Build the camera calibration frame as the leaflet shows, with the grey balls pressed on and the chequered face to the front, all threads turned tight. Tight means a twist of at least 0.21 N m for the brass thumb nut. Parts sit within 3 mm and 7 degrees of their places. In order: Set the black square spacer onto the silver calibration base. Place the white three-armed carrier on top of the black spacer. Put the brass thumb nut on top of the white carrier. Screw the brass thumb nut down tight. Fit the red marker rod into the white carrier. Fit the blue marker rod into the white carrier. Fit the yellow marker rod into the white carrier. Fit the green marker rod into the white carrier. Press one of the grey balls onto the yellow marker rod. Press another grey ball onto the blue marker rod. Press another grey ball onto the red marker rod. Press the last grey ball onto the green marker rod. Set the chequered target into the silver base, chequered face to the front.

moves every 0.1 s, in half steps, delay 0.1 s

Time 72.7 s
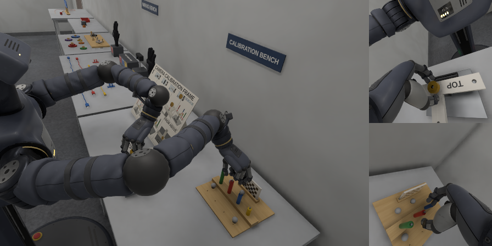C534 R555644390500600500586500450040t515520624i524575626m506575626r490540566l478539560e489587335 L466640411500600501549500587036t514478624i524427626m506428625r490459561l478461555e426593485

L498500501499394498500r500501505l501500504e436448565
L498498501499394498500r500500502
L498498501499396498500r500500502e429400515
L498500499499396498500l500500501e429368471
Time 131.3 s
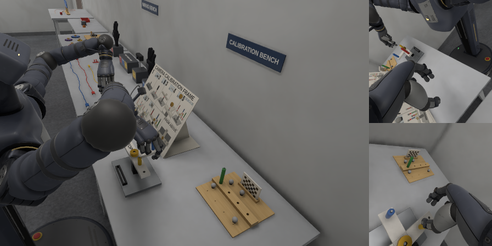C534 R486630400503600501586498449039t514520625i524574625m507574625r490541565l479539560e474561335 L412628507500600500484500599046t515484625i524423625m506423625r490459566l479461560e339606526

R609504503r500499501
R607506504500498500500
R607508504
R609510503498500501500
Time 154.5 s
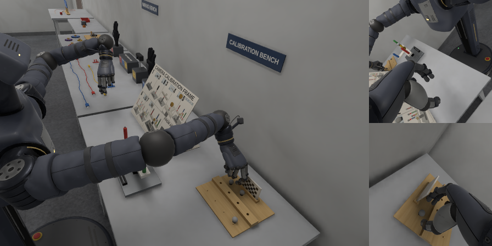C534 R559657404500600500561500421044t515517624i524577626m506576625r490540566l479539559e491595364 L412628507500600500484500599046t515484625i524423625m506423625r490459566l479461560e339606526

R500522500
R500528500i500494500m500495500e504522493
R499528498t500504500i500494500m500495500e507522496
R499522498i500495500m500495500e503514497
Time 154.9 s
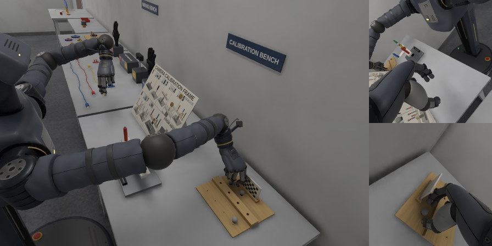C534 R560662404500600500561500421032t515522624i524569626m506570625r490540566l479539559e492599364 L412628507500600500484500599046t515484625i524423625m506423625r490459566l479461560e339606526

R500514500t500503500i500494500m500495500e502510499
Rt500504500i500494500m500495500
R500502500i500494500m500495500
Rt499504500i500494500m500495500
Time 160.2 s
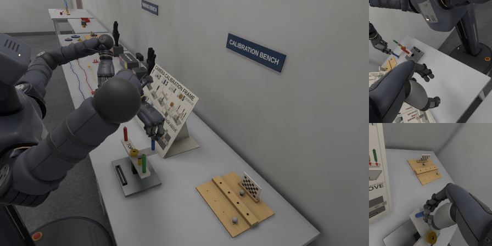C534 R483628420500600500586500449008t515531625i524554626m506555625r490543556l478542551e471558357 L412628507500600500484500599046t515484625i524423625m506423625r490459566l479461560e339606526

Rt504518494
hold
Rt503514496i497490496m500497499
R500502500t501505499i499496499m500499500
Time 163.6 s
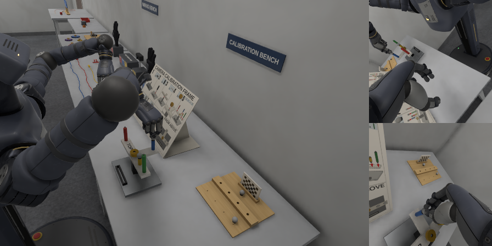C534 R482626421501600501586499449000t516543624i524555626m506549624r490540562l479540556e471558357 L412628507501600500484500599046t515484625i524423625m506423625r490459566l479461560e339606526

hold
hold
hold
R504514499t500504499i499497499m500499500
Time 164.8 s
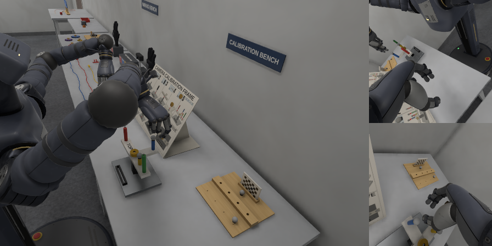C534 R491621414500600500586500449037t515522624i524574625m507572625r490540564l478540558e472558347 L412628507500600500484500599046t515484625i524423625m506423625r490459566l479461560e339606526

R584524438t500495500e524532434
R585530435t500498500l500499501e522536435
R584534433l501499501e519536438
R583538436e516538443
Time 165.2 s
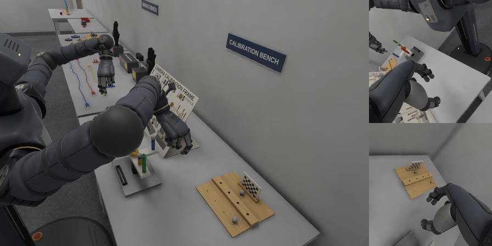C534 R509627400500600500586500449044t515518624i524576626m507576625r490540566l478539559e477565334 L412628507500600500484500599046t515484625i524423625m506423625r490459566l479461560e339606526

R583538436e514538448
R584540438e518550449
R584542438e523564449
R582544438e521572452
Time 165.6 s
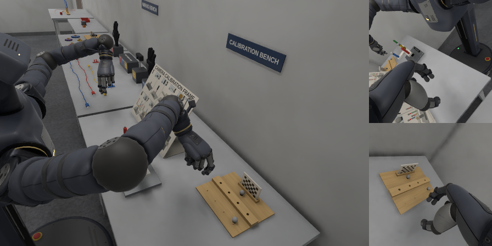C534 R527636386500600500586500449044t515517624i524576626m507576625r490540566l479539560e481576322 L412628507500600500484500599046t515484625i524423625m506423625r490459566l479461560e339606526

R582546438e515564458
R580548439e512562463
R577548442499498498500
R569546446
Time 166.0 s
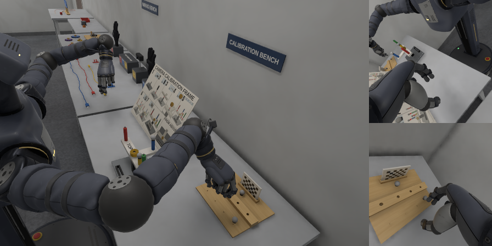C534 R544646373500600500586500449044t515517624i524576626m507576625r490540566l479539560e483589315 L412628507500600500484500599046t515484625i524423625m506423625r490459566l479461560e339606526

R560542455
R546536465
R534530475
R523524485
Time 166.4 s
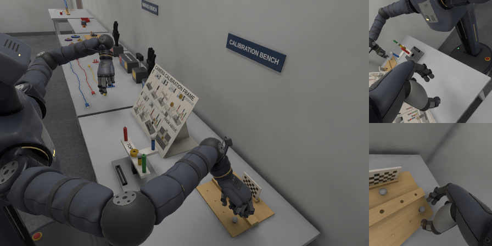C534 R554654365500600500587500450044t515517624i524576626m507576625r490540566l479539560e484594313 L412628507500600500484500599046t515484625i524423625m506423625r490459566l479461560e339606526

R512516492
R503508497
hold
hold
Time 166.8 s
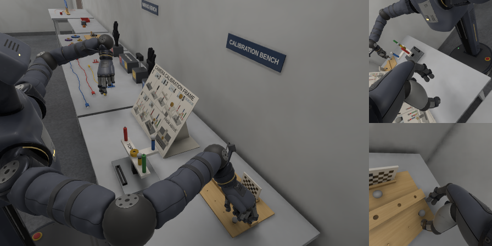C534 R556657364500600500586500450044t515517624i524576626m507576625r490540566l479539560e484596313 L412628507500600500484500599046t515484625i524423625m506423625r490459566l479461560e339606526

R500500500
R500502500t500504500i499495500m500496500
R500510500t500505500i499494500
R500520500i500494500m500496500
R500526500t500504500i500494500m500496500
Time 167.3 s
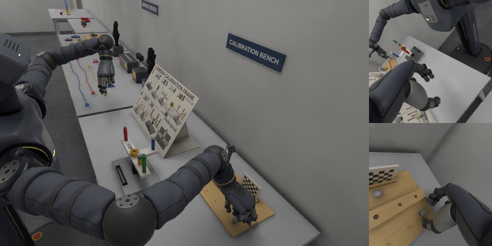C534 R556659364500600500586500450035t515522624i524571626m507573625r490540566l479539560e485596313 L412628507500600500484500599046t515484625i524423625m506423625r490459566l479461560e339606526

R500526500t500504500i500494500m500496500
R499522498t500504500i500494500m500496500
R500514500t500504500i500494500m500496500
Rt500504500i500494500m500496500
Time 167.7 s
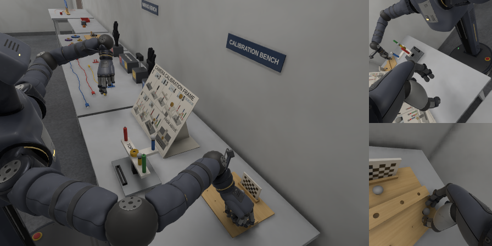C534 R556663363500600500586500450025t515526624i524563626m507567625r490540566l479539560e485598313 L412628507500600500484500599046t515484625i524423625m506423625r490459566l479461560e339606526

R500502500t500504500i500494500m500496500
Rt500504500i500494499m500495500
Rt500504500i500494499m500495500
Rt500502500i500494500m500495500
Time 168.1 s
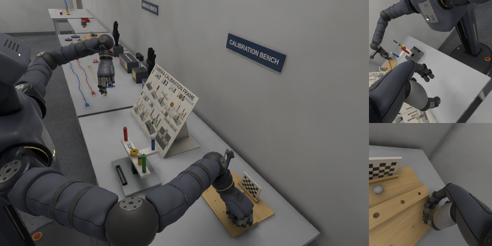C534 R556664364500600500586500450015t515530625i524557625m507562625r490540566l479539560e485598313 L412628507500600500484500599046t515484625i524423625m506423625r490459566l479461560e339606526

Rt500499500i499500500m500495500
Ri499501499m500495500
Rm500495500
Rt500503500i500499500m499500500
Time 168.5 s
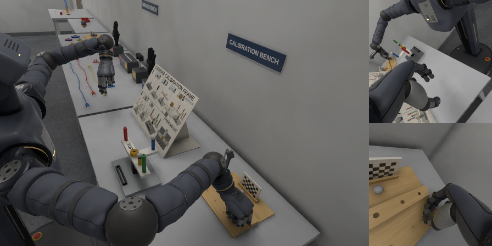C534 R556664363500600500586500450013t515528625i523557625m507556625r490540566l479539560e485598313 L412628507500600500484500599046t515484625i524423625m506423625r490459566l479461560e339606526

Rt500509498i500496499m499498499r500500499l500500499
Rt501514496i499493498m499496497r500500497l500500497
Rt501514496m500494497
R500500500t501512497r500500497l501500497
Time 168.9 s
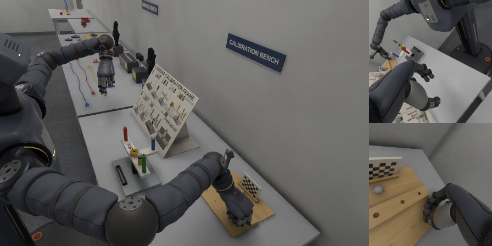C534 R556664364500600500586500450010t515531624i524555625m506556625r490540563l479539557e485598313 L412628507500600500484500599046t515484625i524423625m506423625r490459566l479461560e339606526

R500496500r500500497
R498490501l501501498
R491478505r500500497l500500498
R481466512
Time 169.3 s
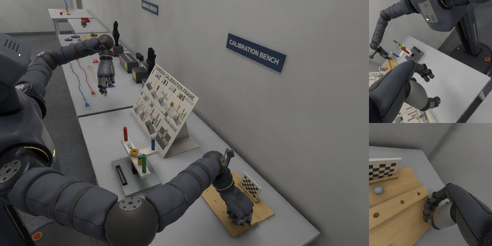C534 R555661364500600500587500450010t515531624i524555625m506556625r491540560l479540554e485598313 L412628507500600500484500599046t515484625i524423625m506423625r490459566l479461560e339606526

R465458523r500500497l500500498
R450456534
R434454545
R424450552t501512496i499493497r499501499l500501499e498470515
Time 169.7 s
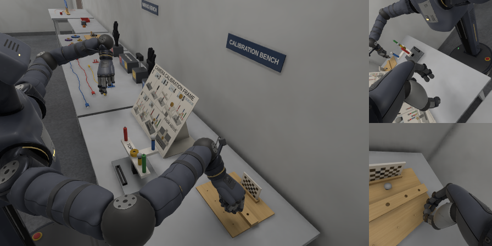C534 R545652371501600500586499450010t515531624i524555625m506556625r491540558l479540552e484594313 L412628507500600500484500599046t515484625i524423625m506423625r490459566l479461560e339606526

R418448554t501514496m499494497e497464520
R417450556t501516495i498492497m499493497l500501499e499464525
R417452556r500501499l500501499e501466531
R415452557m500492496e500464535
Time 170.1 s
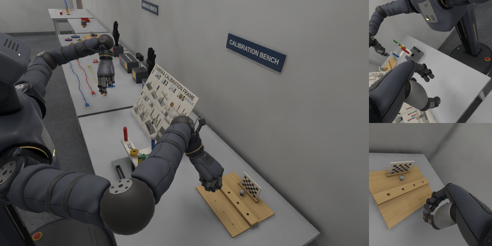C534 R528641383501600500586499450008t515532624i524554625m506556625r490541557l478541551e484587317 L412628507500600500484500599046t515484625i524423625m506423625r490459566l479461560e339606526

R415454557r500502499e498460542
R413456557501502502500
R413456557e491448555
R413458557e480434558
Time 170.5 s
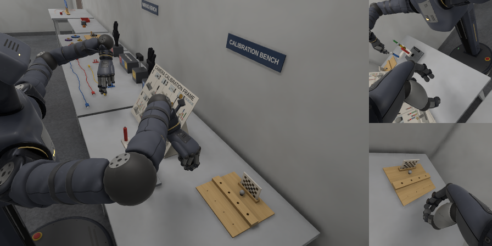C534 R509632395501600500586499449008t515532624i524554625m506556625r490543556l478542551e483577327 L412628507500600500484500599046t515484625i524423625m506423625r490459566l479461560e339606526

R415458557e466424562
R413460557e457422565
R413462559e453428568
R413464557e455442568
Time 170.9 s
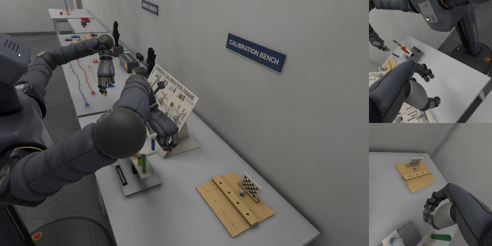C534 R491623407501600500586499449008t515532624i524554625m506556625r490543556l478542551e474561341 L412628507500600500484500599046t515484625i524423625m506423625r490459566l479461560e339606526

R411468558e445442568
R411470560e443448569
R409474560e450464571
R411480560e458478571
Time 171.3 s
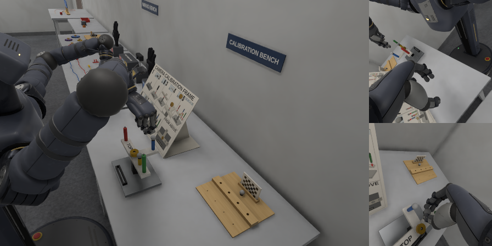C534 R471617420501600500586499449008t515532624i524554625m506556625r490543556l478542551e463551356 L412628507500600500484500599046t515484625i524423625m506423625r490459566l479461560e339606526

R420492553t500514496m500493497e461486566
R430504546t500515495m500492496e468490560
R448516534e477498549
R465526523t500510497i499495498m500494497
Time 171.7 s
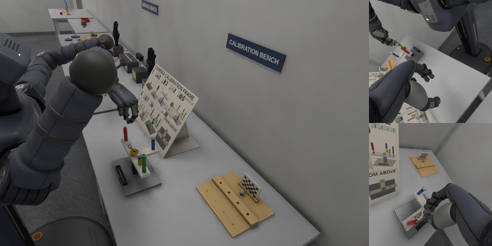C534 R456617430501600500586499449008t515532624i524554625m506556625r490543556l478542551e456548369 L412628507500600500484500599046t515484625i524423625m506423625r490459566l479461560e339606526

R483526511
R495520504501500502500
R500510500
R499504498
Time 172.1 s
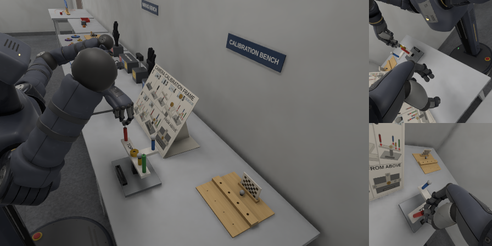C534 R454622432500600500586500449009t515532624i524554625m507556625r490543556l478542551e456550373 L412628507500600500484500599046t515484625i524423625m506423625r490459566l479461560e339606526

hold
hold
R504502499
R506504498
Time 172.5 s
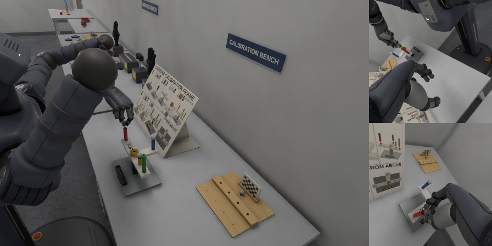C534 R454622432500600500586500449009t515532624i524554625m507556625r490543556l478542551e456550373 L412628507500600500484500599046t515484625i524423625m506423625r490459566l479461560e339606526

R503508497
R499510498
R500510500
R500508500
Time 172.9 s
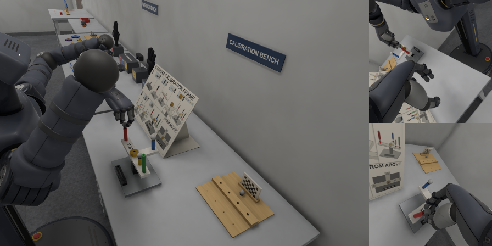C534 R454624432500600500586500449009t515532624i524554625m507556625r490543556l478542551e457550373 L412628507500600500484500599046t515484625i524423625m506423625r490459566l479461560e339606526

R500506500
hold
hold
R500502500t501509498i499496499m499496498
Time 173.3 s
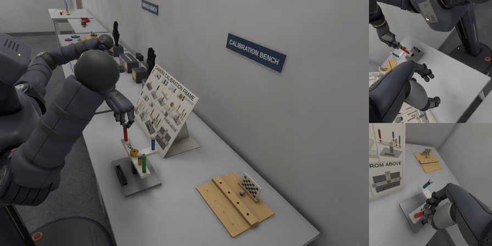C534 R454624432500600500586500449009t515531624i524554625m507556625r490543556l478542551e457550373 L412628507500600500484500599046t515484625i524423625m506423625r490459566l479461560e339606526

Rt500503499i500499499m500498499
Rt500499500i500501500m500501500
Rt500498500i500502500m501502500
Rt500497500i500504500m500504500
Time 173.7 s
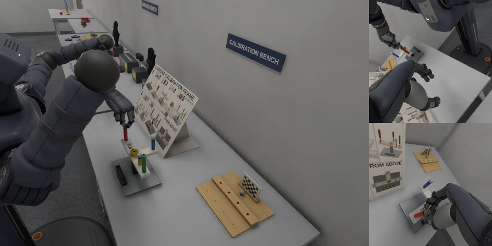C534 R454625432500600500586500449012t515529624i524555625m507557625r490543556l478542551e457550373 L412628507500600500484500599046t515484625i524423625m506423625r490459566l479461560e339606526

Rt500496500i500504500m500505500
R502498499i500508500m500507500r500500503l500500503
R500496500t501500500i500507501r500499504l500499503
R498492501t500502500r500498507l501498506
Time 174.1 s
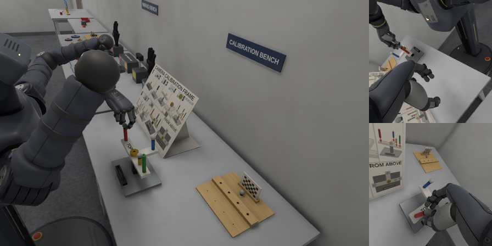C534 R455624432500600500586500449023t515526624i524563625m507565625r490542559l478541553e457550373 L412628507500600500484500599046t515484625i524423625m506423625r490459566l479461560e339606526

R496490499l500499503
R496488499r500501503l500500503
R496488501t500501500r500500502l500500502
R498492501r500500502
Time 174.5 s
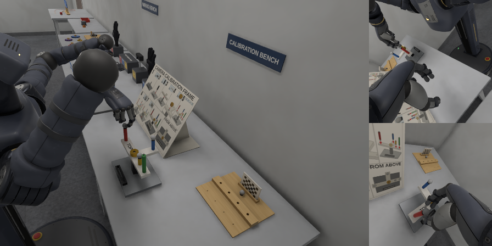C534 R454622432500600500586500449022t515528624i524565626m507565625r490542564l478540558e456550373 L412628507500600500484500599046t515484625i524423625m506423625r490459566l479461560e339606526

Rr500499502
Rl501500501
hold
Rt500505500i500495500m499497501l500499501
R500498500i500494500m499496501l500499501
Rt500505500i499494500m500495500
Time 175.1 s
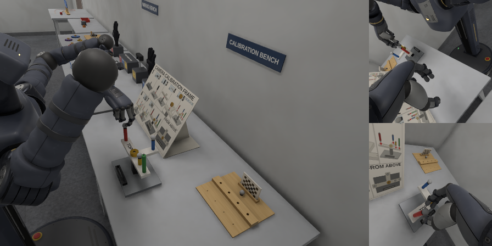C534 R454622432500600500586500449017t515531625i524562626m506564626r490541566l479539559e456550373 L412628507500600500484500599046t515484625i524423625m506423625r490459566l479461560e339606526

Rt500505500i499494500m500494500
Rt500505500i500494500m500494500
Rt500505500i500494500m500494500
R500502500t500505500i500495500m500494500
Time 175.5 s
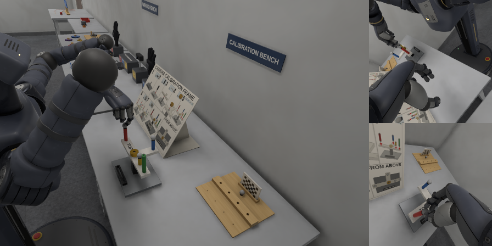C534 R454622432500600500586500449004t515537625i524555626m506557626r490541566l479539560e456550373 L412628507500600500484500599046t515484625i524423625m506423625r490459566l479461560e339606526

R500504500t500505500m500495500
R499506498t500503499i499496499m500498499
R499512498t500509497i499495498m500495498r500500499l500501498
R500516500t500509497i499495498r500500497
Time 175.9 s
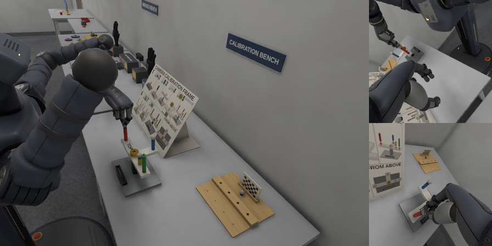C534 R454622432500600500586500449000t516540625i524551626m506552625r490541566l479539560e456550373 L412628507500600500484500599046t515484625i524423625m506423625r490459566l479461560e339606526

R500518500t500511496i499495498m500495498l501500497
R501522502t500512496i498493497r500500497l501500498
R502524501i498491497m499497499r500500497l500500498
Rt501513496m499497499l500501498
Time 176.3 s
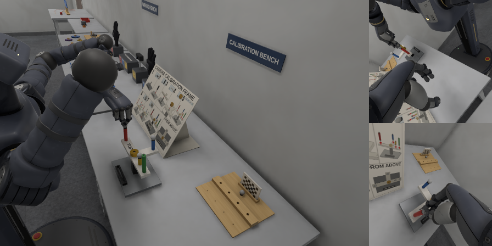C534 R453623432501600501586500449000t516543624i524551626m506548623r490540562l479539556e456550373 L412628507501600500484500599046t515484625i524423625m506423625r490459566l479461560e339606526

R502522499t501513495i497490496m499496498r500501498l500501498
Rt501510497i497495498m500497499r500501498l500501498
hold
Rt502516493i496491496m500494497r499501498
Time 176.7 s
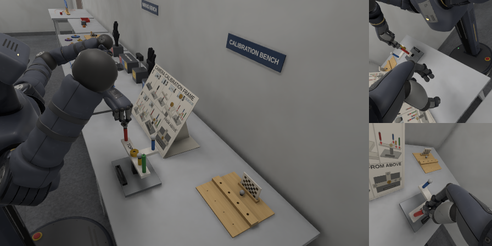C534 R453623432501600501586500449000t515544624i525551626m505549624r490541559l478541554e456550373 L412628507501600500484500599046t515484625i524423625m506423625r490459566l479461560e339606526

Rl500500499
Rt502517492i496487495m500493497r500501498
R502520499l500500499
R502512499t501507496i498495498m500501499r500500501l501500501
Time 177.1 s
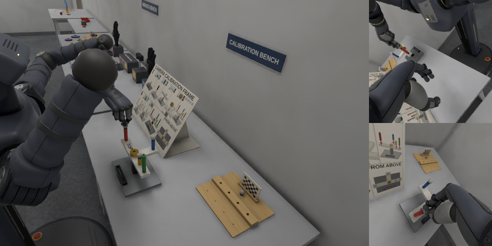C534 R453623432501600501586500449000t516545623i526551626m506548624r490542558l478541553e456550373 L412628507501600500484500599046t515484625i524423625m506423625r490459566l479461560e339606526

R502504499t499487501i498512501m501516502l501499504
R502490499t499474502i498523500m500523502r500499505l500499503
R504478499t499474502i499524499m500526502l501498504
R515472494500502500500i498517498m500521501
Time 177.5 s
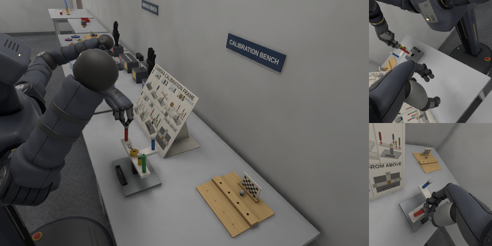C534 R454621432500600500586500449023t515528625i525567626m507566625r490541561l478540556e456550372 L412628507500600500484500599046t515484625i524423625m506423625r490459566l479461560e339606526

R528474490500504500500i499507499m500508500r500500502l501499502
R551484481500506500500i500501500m500501500r500500502l500500502
R570496475500508500500m500497500r500500502e523506466
R587506470500510500500m500498500r500500502e530512462
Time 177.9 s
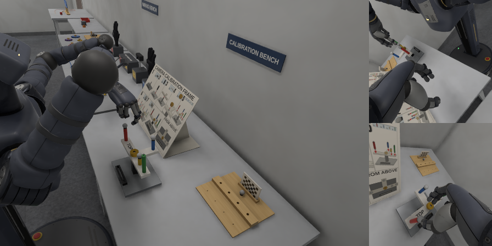C534 R462617429500600500584500446045t515518624i524577625m506578625r490541564l479538559e459550366 L412628507500600500484500599046t515484625i524423625m506423625r490459566l479461560e339606526

R595512468500510500500i500499500r500499501e537518462
R599518467500510500500r500499501e539522463 L500500500
R598522465499510498500
R598522465499510498500
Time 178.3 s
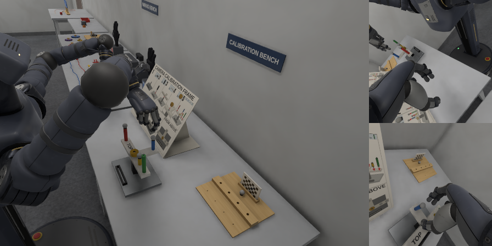C534 R482620422499600500580501440044t515517624i524576625m506576625r490540566l479539560e467554358 L412628507500600500484500599046t515484625i524423625m506423625r490459566l479461560e339606526

R597524467500510500500
R597526467502510499500
R597528467499510498500
R594530466499510498500e523526487
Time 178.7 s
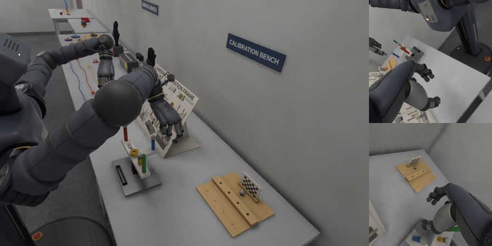C534 R503625415499600500575501434044t515517624i524576625m506576625r490540566l479539560e475561353 L412628507500600500484500599046t515484625i524423625m506423625r490459566l479461560e339606526

R595530468499510498500e522526489
R595532468501510498500e525530493
R593534468501510498500e524532497
R592534466500510500500e530546497
